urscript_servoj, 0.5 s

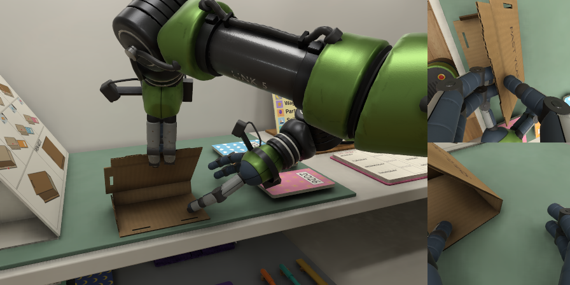R joints -37 8 66 67 -48 18, 503 207 30, 65 58 -49, 71 -69 12, 119, tips 0 -69 145, 12 67 146, -12 67 146. L joints 25 -14 118 40 -63 126, 465 303 118, 29 -4 -96, 88 -39 28, 2, tips 0 15 145, 12 -7 147, -12 -3 145. Torso joints 697. Base. Camera -37 465 300, 85 -43 -29, -46 -89 -2
servoj([-0.6491, 0.1463, 1.1580, 1.1773, -0.8396, 0.3126]) # right
rq_move(15) # right
set_thumb([0.000, -0.069, 0.145]) # right
set_index([0.012, 0.067, 0.146]) # right
set_middle([-0.012, 0.067, 0.146]) # right
servoj([0.4305, -0.2503, 2.0631, 0.7059, -1.1079, 2.1932]) # left
rq_move(250) # left
set_thumb([0.000, 0.015, 0.145]) # left
set_index([0.012, -0.007, 0.147]) # left
set_middle([-0.012, -0.003, 0.145]) # left
set_torso([0.697])
set_base([0.000, 0.000, 0.0000])

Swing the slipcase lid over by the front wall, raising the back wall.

servoj([-0.6643, 0.1486, 1.1421, 1.1213, -0.8102, 0.3268]) # right
rq_move(19) # right
set_thumb([0.000, -0.067, 0.147]) # right
servoj([0.6578, -0.1196, 1.8420, 1.0453, -1.4073, 1.5979]) # left
rq_move(204) # left
set_thumb([0.000, 0.023, 0.146]) # left
set_index([0.012, -0.020, 0.146]) # left
set_middle([-0.012, -0.015, 0.147]) # left
set_base([0.000, 0.000, -0.0003])
